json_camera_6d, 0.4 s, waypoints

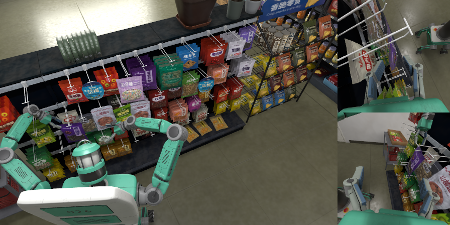R -425 143 1594, -90 36 26, -12 -76 64, 116. L -794 84 1717, 55 44 71, 23 73 -64, 48. Base. Camera 2389, -2 -65 -76
{"right": {"position": [-0.425, 0.143, 1.594], "rotation": [-0.429, -0.546, -0.720, -0.117, -0.756, 0.644], "gripper": 0.116}, "left": {"position": [-0.794, 0.084, 1.717], "rotation": [0.804, -0.515, -0.297, 0.233, 0.733, -0.639], "gripper": 0.048}, "base": [0.000, 0.000, 0.000]}

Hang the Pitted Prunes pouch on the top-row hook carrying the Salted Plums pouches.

{"right": {"position": [-0.427, 0.143, 1.594], "rotation": [-0.429, -0.546, -0.720, -0.123, -0.754, 0.645], "gripper": 0.116}, "left": {"position": [-0.801, 0.074, 1.726], "rotation": [0.804, -0.516, -0.296, 0.239, 0.736, -0.634], "gripper": 0.048}, "base": [0.000, 0.000, 0.000]}
